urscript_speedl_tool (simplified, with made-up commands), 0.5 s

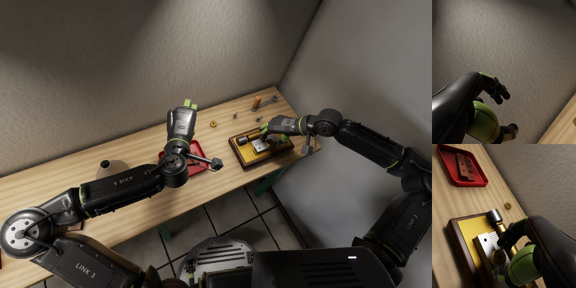R 273 705 414, -3 100 2, -87 -4 48, 31, tips 15 24 124, 24 69 125, 7 70 125, -10 41 63, -22 40 57. L -21 588 409, 1 76 65, -7 65 -76, 42, tips 15 -19 124, 24 -75 126, 6 -75 125, -10 -40 66, -22 -39 59. Base. Camera 799, 9 87 48, 99 -10 0

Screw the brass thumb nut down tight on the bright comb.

right: speedl(in_tool([-0.001, -0.004, 0.010, 0.06, 0.03, -1.74]), a=5)
right: rq_move(175)
right: set_thumb([0.000, 0.000, 0.000])
right: set_index([0.000, 0.000, 0.000])
right: set_middle([0.000, 0.000, 0.000])
right: set_ring([0.000, -0.002, 0.003])
right: set_little([0.000, 0.000, 0.002])
left: speedl(in_tool([0.000, 0.000, 0.001, 0.00, 0.00, 0.00]), a=5)
left: rq_move(143)
left: set_thumb([0.000, 0.000, 0.000])
left: set_index([0.000, 0.000, 0.000])
left: set_middle([0.000, 0.000, 0.000])
left: set_ring([0.000, 0.000, 0.000])
left: set_little([0.000, 0.000, 0.000])
set_base([0.000, 0.000, 0.000])
